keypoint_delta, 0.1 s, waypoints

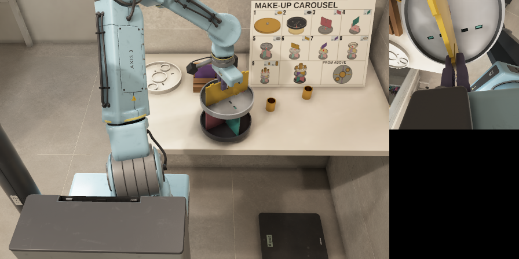R 61 802 893, 1 100 0, 48 0 -88, 4. Camera 996, -2 75 66, 100 3 0

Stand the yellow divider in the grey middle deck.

R500503501502500495497500502
